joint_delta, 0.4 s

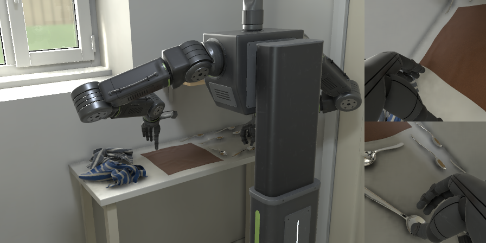R joints -24 53 -20 131 6 -56 50, 334 -246 839, 0 0 -100, 100 6 0, 20, tips 12 23 105, 20 56 105, 6 56 105, -8 33 55, -18 33 50. L joints 39 71 -75 138 22 -56 59, 371 190 922, 0 0 -100, -93 37 -1, 81, tips 13 10 103, 18 -89 104, 3 -90 105, -11 -90 102, -24 -88 86. Torso joints 802. Base. Camera -875 835 1420, 82 -50 -29, -53 -85 -3

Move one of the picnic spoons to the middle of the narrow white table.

R492517510495513519499528t500486500i500514500m500514500r500500499l500500500 B500500500
